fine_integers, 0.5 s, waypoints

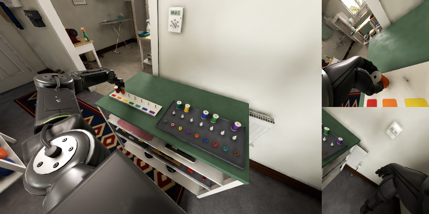R 375 -426 283, 0 0 -100, 100 0 0, 81, tips 13 -10 103, 18 89 104, 3 90 105, -11 90 102, -24 88 86. L 461 696 70, 0 0 -100, -83 -55 0, 23, tips 13 -21 104, 20 -57 105, 5 -56 105, -8 -36 47, -18 -35 43. Base. Head 38 46. Camera 116 50 562, 55 43 -72, 61 -79 0
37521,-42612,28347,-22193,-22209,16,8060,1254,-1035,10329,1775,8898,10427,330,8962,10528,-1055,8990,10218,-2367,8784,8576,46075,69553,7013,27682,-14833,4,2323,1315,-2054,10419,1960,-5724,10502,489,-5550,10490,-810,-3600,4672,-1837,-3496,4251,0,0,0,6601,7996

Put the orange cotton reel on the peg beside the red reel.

37515,-42609,28349,-22187,-22219,7,8060,1252,-1034,10329,1776,8898,10428,330,8961,10528,-1056,8989,10218,-2367,8783,8577,46126,69534,5367,27687,-14832,24,825,1514,-3691,9996,1842,-4792,10235,481,-4838,10181,-816,-3614,4648,-1812,-3498,4253,23,-23,-8,6575,7997
